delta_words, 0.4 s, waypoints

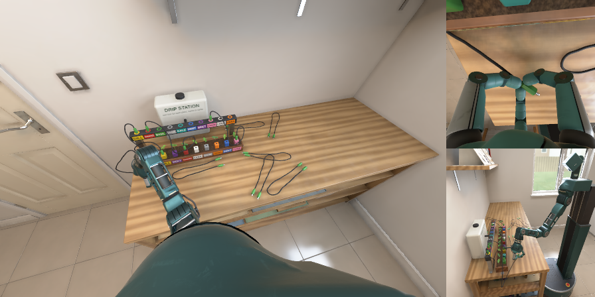R -349 674 358, 0 100 0, 94 0 -33, 7, tips 0 -8 132, 11 7 137, -12 7 137. Base. Camera 709, 0 77 64, 100 0 0

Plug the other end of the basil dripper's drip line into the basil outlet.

R right 1 up 6 away 2 tipaway 1 tipleft 1 close 7t500506496i480489484m519489486 B500500500
